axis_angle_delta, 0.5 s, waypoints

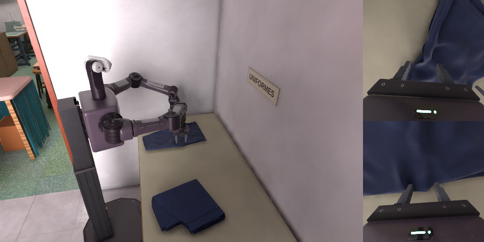R 544 27 41, 2 8 -100, 97 -26 0, 56. L 594 243 49, -1 -6 -100, 31 -95 6, 69. Base. Camera -27 -1215 1033, 36 78 -52, 90 -43 -1

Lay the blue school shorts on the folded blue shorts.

right position: -0.2 -0.3 -0.1; rotation: -0.78 0.62 -0.01 1.2; gripper: 5.0
left position: -0.1 0.1 -0.3; rotation: -0.04 -0.05 -1.00 20.3; gripper: 6.5
base: 0.0 0.0 0.0
